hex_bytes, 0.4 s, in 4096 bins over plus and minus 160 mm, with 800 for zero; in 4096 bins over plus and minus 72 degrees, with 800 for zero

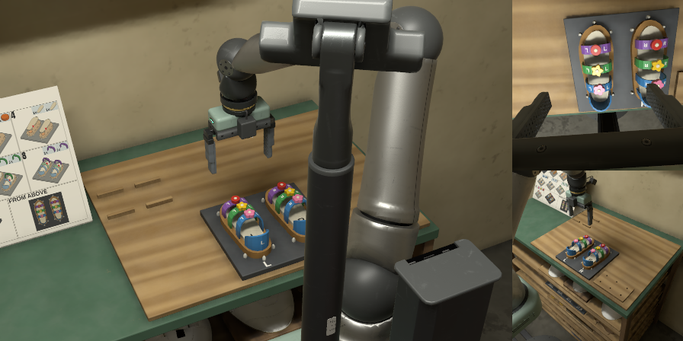R -37 935 1270, 0 100 0, 90 0 43, 110. Base. Camera 1141, 0 61 80, 100 1 0

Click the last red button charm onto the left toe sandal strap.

done
